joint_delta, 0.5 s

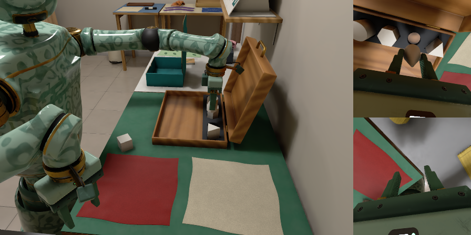R joints 107 86 -83 133 138 -121 118, 378 -366 911, -1 -1 -100, -50 -87 1, 54. L joints 106 13 -86 52 128 -116 77, 663 124 896, -2 -1 -100, 0 -100 1, 37. Torso joints 198. Base. Camera 612 -658 1360, -9 82 -56, 100 10 -1

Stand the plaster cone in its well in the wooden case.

R500500500500500501499500 L480488504472461528467495 B500500500
